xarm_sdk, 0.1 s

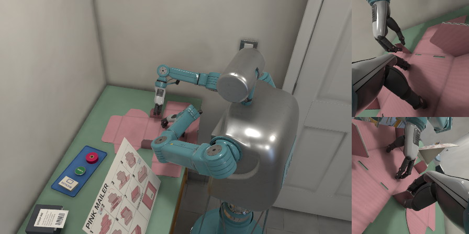R 568 -189 877, 17 6 -98, -35 94 0, 14, tips 15 31 124, 21 61 125, 4 61 125. L 442 -139 835, 3 -1 -100, -99 16 -3, 96, tips 16 12 122, 22 -105 124, 4 -106 125. Base. Camera -134 953 2085, 34 -65 -68, -88 -47 1
right.set_servo_cartesian([567.6, -189.4, 877.1, -179.9, 10.1, -159.7])
right.set_gripper_position(127)
right.move_thumb(15.4, 31.2, 124.0)
right.move_index(21.4, 60.6, 125.4)
right.move_middle(4.2, 60.7, 125.2)
left.set_servo_cartesian([442.2, -139.5, 834.8, -178.1, -0.1, -99.2])
left.set_gripper_position(850)
left.move_thumb(15.7, 12.4, 121.7)
left.move_index(21.6, -105.4, 123.9)
left.move_middle(4.0, -106.4, 125.1)
base.move(0.0, 0.0, 0.0)

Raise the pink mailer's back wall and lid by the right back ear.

right.set_servo_cartesian([568.6, -190.5, 876.3, -179.9, 10.0, -159.7])
right.set_gripper_position(66)
right.move_thumb(15.4, 34.2, 124.0)
right.move_index(21.4, 55.6, 125.4)
right.move_middle(4.3, 55.6, 125.2)
left.set_servo_cartesian([438.6, -136.7, 820.1, -179.9, 0.1, -99.8])
left.set_gripper_position(786)
left.move_thumb(12.9, 6.3, 122.7)
left.move_index(21.5, -105.4, 123.9)
left.move_middle(5.0, -87.4, 128.1)
